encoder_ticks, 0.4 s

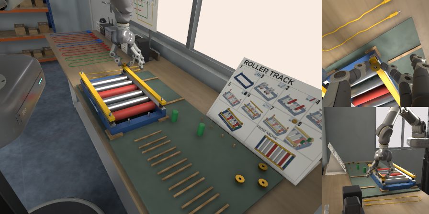R joints -50 62 18 66 -37 65 66, 414 602 938, 0 0 -100, 97 -23 0, 25, tips 0 -26 176, 30 99 175, 0 23 178, -30 95 176. Torso joints 870. Base. Camera 341 -391 1363, 24 78 -58, 97 -24 8
1479,2749,2249,2795,1630,2785,2796,25,0,-26,176,30,99,175,0,23,178,-30,95,176,870,0,0,2048

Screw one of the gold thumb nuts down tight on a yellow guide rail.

1479,2749,2248,2794,1630,2786,2797,39,0,-32,176,30,119,162,0,30,178,-30,113,166,870,0,0,2048
